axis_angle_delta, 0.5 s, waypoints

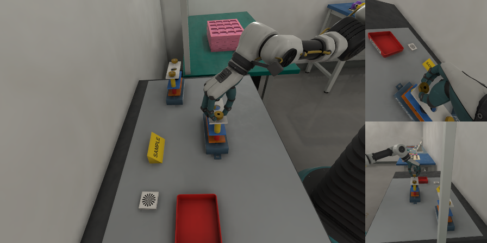R 570 -424 157, 0 0 -100, 96 -29 0, 23, tips 15 27 124, 24 65 125, 6 65 125, -10 40 61, -21 40 55. Base. Camera 898 -111 538, -39 -63 -67, -81 58 -7

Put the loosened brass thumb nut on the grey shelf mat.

position: -1.1 -1.2 2.1; rotation: 0.09 -0.01 -1.00 1.1; gripper: 0.8; thumb: 0.0 0.9 -0.2; index: -0.1 -0.6 -0.1; middle: 0.0 -0.5 -0.2; ring: 0.0 0.1 -0.5; little: 0.0 0.1 -0.3
base: 0.0 0.0 0.0
